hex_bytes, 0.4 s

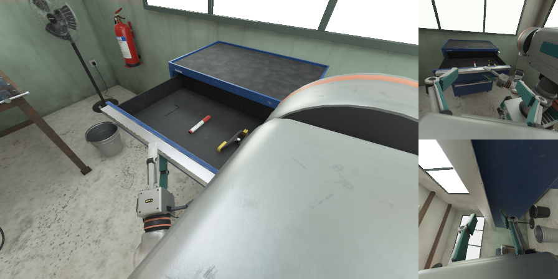R -156 401 322, -16 -18 97, 16 96 21, 64. L -416 191 123, 79 24 57, 56 11 -82, 144. Camera 494, 0 72 69, 100 0 0

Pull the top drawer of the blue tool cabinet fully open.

7A17DA71082C7388238C0800800801800800800000
